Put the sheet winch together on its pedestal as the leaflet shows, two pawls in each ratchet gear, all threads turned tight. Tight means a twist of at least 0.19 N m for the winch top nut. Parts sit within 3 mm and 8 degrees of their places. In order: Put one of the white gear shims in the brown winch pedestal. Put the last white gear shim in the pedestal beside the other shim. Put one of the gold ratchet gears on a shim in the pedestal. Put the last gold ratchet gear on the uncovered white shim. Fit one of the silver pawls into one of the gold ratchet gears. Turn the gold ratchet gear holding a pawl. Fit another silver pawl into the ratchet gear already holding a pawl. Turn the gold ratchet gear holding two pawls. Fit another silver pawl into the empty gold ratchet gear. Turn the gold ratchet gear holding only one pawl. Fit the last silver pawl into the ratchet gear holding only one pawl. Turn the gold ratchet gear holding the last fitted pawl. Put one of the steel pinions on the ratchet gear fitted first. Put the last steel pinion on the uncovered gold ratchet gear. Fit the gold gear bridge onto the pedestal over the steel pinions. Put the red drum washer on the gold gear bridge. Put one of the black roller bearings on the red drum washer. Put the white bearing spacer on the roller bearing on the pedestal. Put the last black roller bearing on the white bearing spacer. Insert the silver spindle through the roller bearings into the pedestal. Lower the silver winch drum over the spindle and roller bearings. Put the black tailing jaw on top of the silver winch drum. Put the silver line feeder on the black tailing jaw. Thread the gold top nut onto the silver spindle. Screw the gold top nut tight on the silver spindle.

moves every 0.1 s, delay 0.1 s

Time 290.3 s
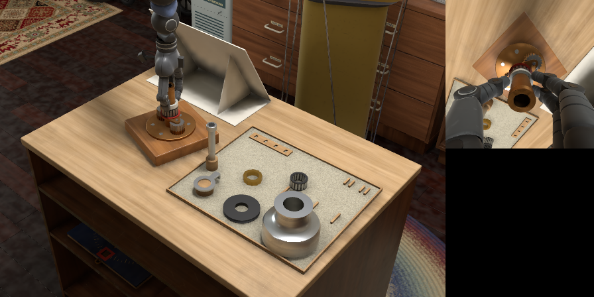C538 R459757632500600500522500598040t500468676i515532678m485530678e415627720

Rt500497500i500504500m500504500
Rt500496500i500504500m500505500
Rt500494500i500505500m500506500
Ri500503500
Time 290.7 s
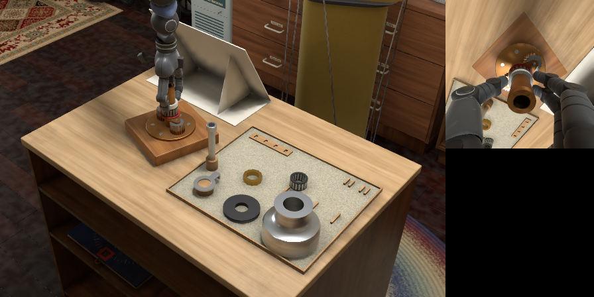C538 R459757633500600500522500598050t500463676i515536678m485535678e415627720

hold
hold
hold
R501497501
R502493501
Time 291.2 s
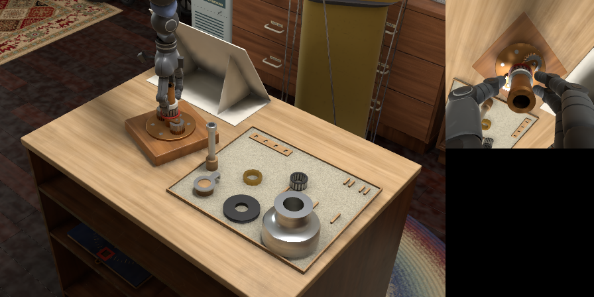C538 R459757633500600500522500598055t500461676i515538678m485538678e415627720

R502482500
R504471500
R509463502501501500500
R517463502501502500500e502486500
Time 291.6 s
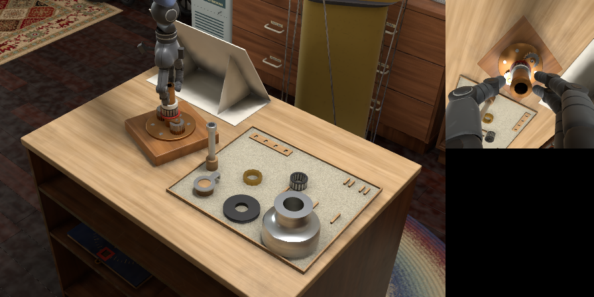C538 R461746633500600500522500597055t500461676i515538678m485538678e414624723

R530476499500503500500e504486491
R540494496500504500500e508492477
R546510491501504500500e512498463
R547520486501504500500e514502457
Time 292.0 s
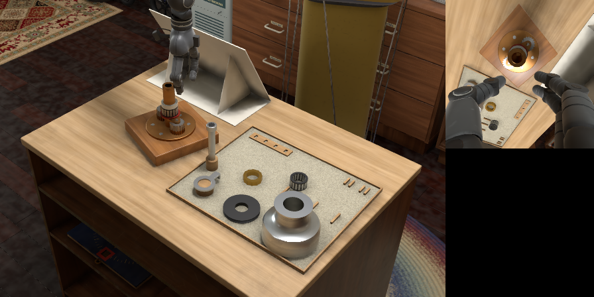C538 R476741631500600500527500596055t500461676i515538678m485538678e418620713

R547523482500504500500e517505454
R547522480499504500500e519506454
R546519477499503500500e522507453
R546518474500503499500e524507453
